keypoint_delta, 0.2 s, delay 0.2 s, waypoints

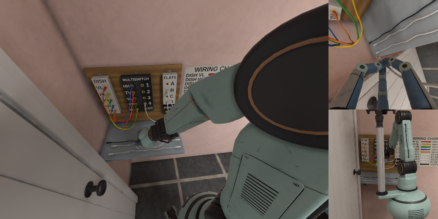R -134 525 311, -59 77 25, 43 56 -71, 0, tips 0 -3 143, 9 2 146, -9 2 146. Base. Head -25 43. Camera 1544, 0 69 73, 100 0 0

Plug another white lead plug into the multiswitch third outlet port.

R526430539506469569508513501t500523483i464483466m536481465 B500500500
